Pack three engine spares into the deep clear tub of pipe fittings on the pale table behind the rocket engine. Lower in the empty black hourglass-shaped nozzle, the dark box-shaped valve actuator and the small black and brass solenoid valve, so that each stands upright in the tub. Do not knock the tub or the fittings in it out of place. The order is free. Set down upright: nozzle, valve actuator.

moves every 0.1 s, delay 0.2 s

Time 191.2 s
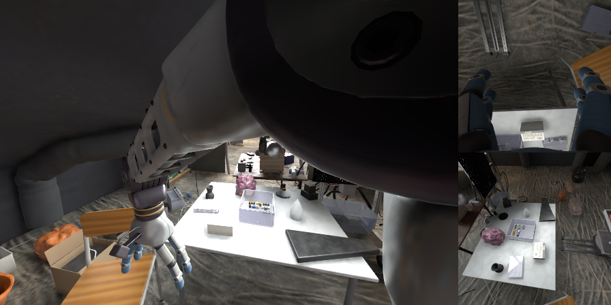C512 R456590326500600499403500525126t518426647i518574647m482574647r482426647e517491265

hold
B502500500
B509500501
B518500502
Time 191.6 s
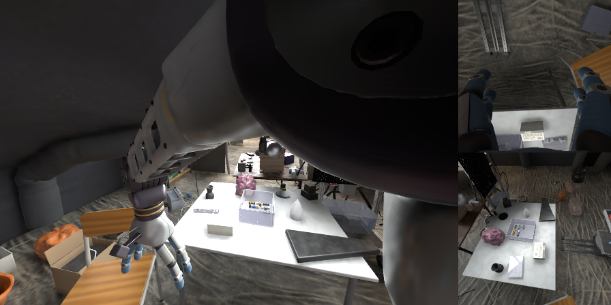C512 R456590326500600499403500525126t518426647i518574647m482574647r482426647e517491265

B527500503
B536500503
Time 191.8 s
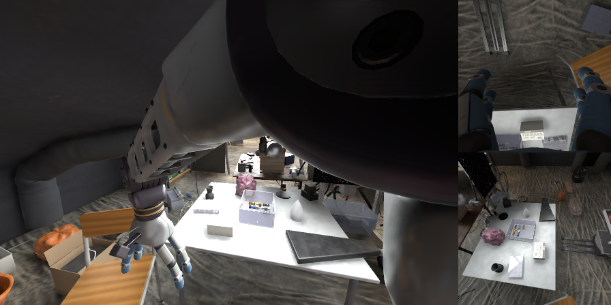C512 R456590326500600500403500525126t518426647i518574647m482574647r482426647e517491265

B544500504
B551500505
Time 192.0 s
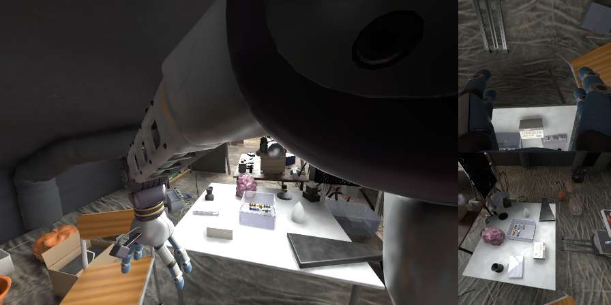C512 R456590326500600500403500525126t518426647i518574647m482574647r482426647e517491265

B557499506
B563499506
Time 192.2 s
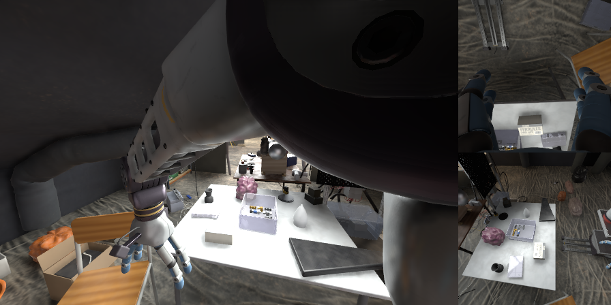C512 R456590326500600500403500525126t518426647i518574647m482574647r482426647e517491265

B567499506
B570498507
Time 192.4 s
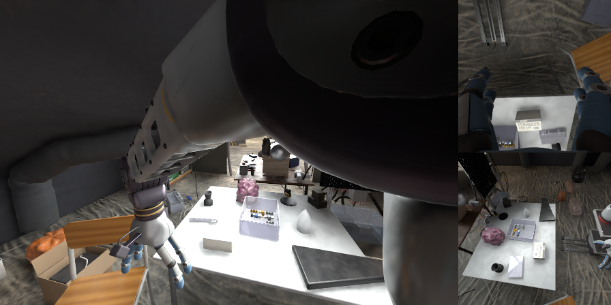C512 R456590326500600499403500525126t518426647i518574647m482574647r482426647e516491261

B572498507
B573498507
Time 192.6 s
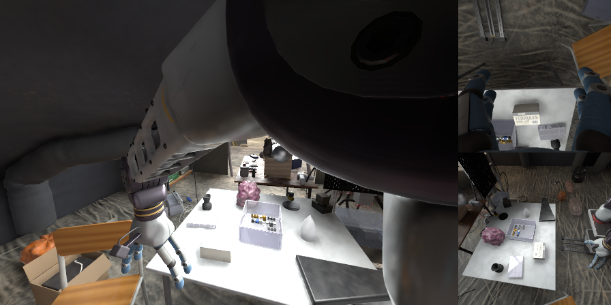C512 R456590326500600499403500525126t518426647i518574647m482574647r482426647e516491261

B572497507
B571497507
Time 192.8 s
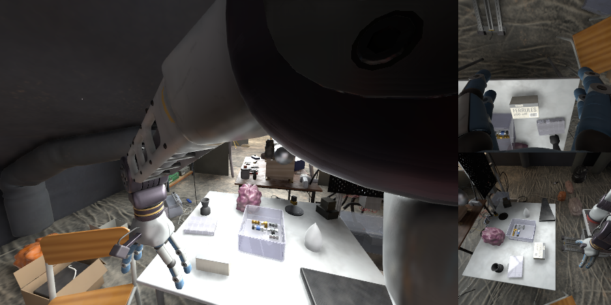C512 R456590326500600499403500525126t518426647i518574647m482574647r482426647e516491261

B569497507
B565497506
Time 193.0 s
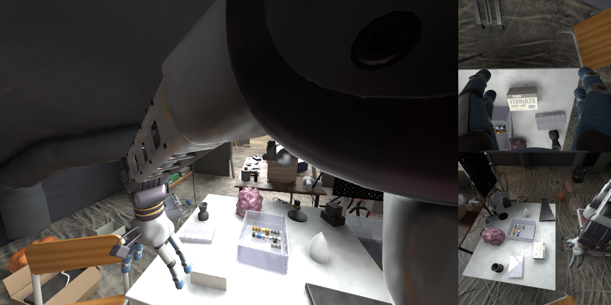C512 R456590326500600499403500525126t518426647i518574647m482574647r482426647e517491265

B560497505
B554496505
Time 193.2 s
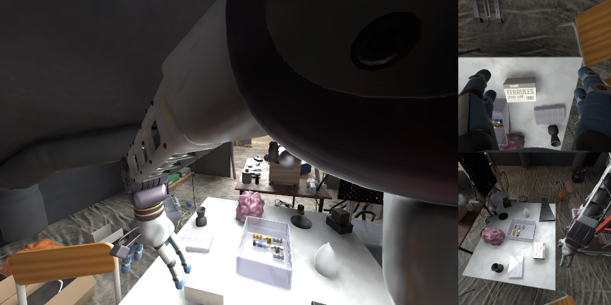C512 R456590326500600499403500525126t518426647i518574647m482574647r482426647e517491265

B547496505
B540498504
